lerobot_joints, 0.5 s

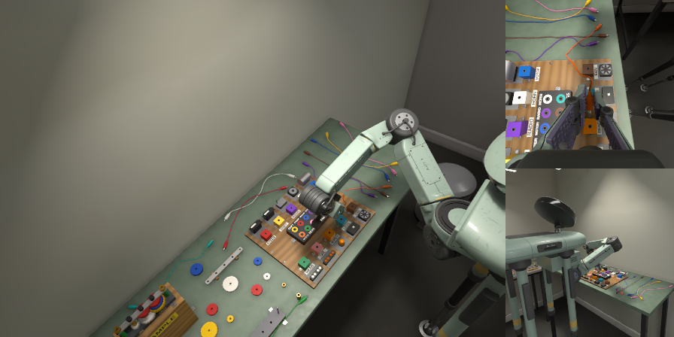R joints 35 120 -85 122 -64 113 -2, 556 63 123, -2 -57 -82, -100 5 0, 12. Torso joints 583. Base. Camera 208 680 1129, 53 -42 -73, -72 -68 -14
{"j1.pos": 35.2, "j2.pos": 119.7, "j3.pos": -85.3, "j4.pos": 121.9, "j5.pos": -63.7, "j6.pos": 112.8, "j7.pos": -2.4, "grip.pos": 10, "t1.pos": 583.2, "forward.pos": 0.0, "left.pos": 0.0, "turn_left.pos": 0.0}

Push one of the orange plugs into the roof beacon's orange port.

{"j1.pos": 31.1, "j2.pos": 117.5, "j3.pos": -90.0, "j4.pos": 122.9, "j5.pos": -66.8, "j6.pos": 110.5, "j7.pos": -0.7, "grip.pos": 8, "t1.pos": 583.3, "forward.pos": -0.1, "left.pos": 0.1, "turn_left.pos": 0.0}
